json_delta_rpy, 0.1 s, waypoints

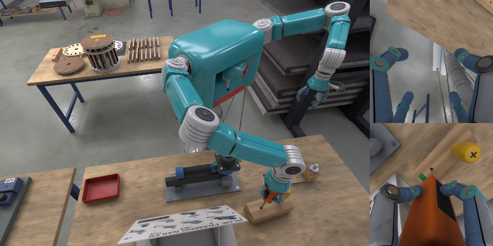R 539 -227 229, 1 -1 -100, 91 -40 1, 35, tips 0 -23 122, 24 0 122, 0 25 122, -24 0 122. L 395 240 324, 0 1 -100, 71 -70 0, 85, tips 0 50 124, 49 0 123, 0 -49 123, -49 0 123. Base. Camera 613 -648 962, -56 40 -73, 62 78 -5

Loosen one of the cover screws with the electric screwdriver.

{"right": {"position": {"x": -25.1, "y": 32.7, "z": 80.0}, "rotation": {"roll": 0.0, "pitch": 0.2, "yaw": 0.0}, "grip": 0.16, "thumb": {"thumb_x": 0.0, "thumb_y": 31.3, "thumb_z": -21.7}, "index": {"index_x": -42.6, "index_y": 0.0, "index_z": -33.8}, "middle": {"middle_x": 0.0, "middle_y": -42.8, "middle_z": -34.9}, "ring": {"ring_x": 42.3, "ring_y": 0.0, "ring_z": -33.8}}, "left": {"position": {"x": -0.3, "y": -0.3, "z": -0.6}, "thumb": {"thumb_x": 0.0, "thumb_y": 0.2, "thumb_z": 0.0}, "index": {"index_x": 0.4, "index_y": 0.0, "index_z": 0.0}, "middle": {"middle_x": 0.0, "middle_y": -0.4, "middle_z": 0.0}, "ring": {"ring_x": -0.4, "ring_y": 0.0, "ring_z": 0.0}}, "base": {"forward": -0.8, "left": 0.1, "turn_left": -0.1}}
